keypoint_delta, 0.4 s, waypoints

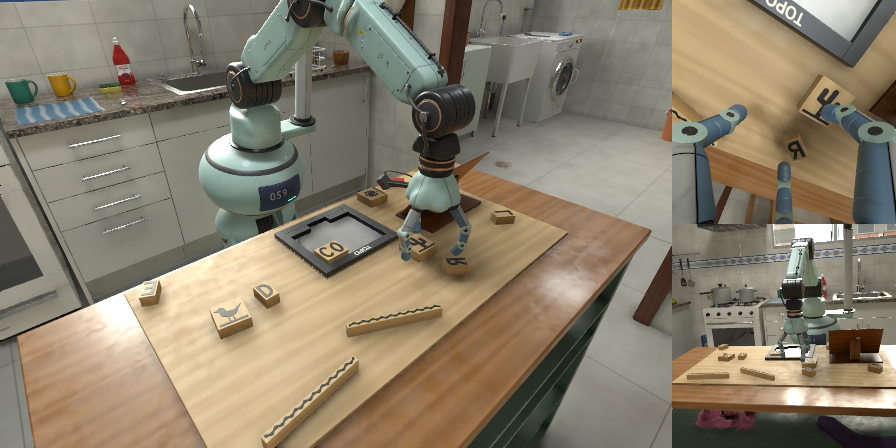R 166 420 602, 0 100 0, 78 0 62, 93, tips 0 -55 147, 47 27 147, -47 28 147. Base. Camera 496, -1 53 85, 100 2 0

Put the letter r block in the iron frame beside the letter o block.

R544501486570500455429500547t500499500i500500501m500500501 B500500500
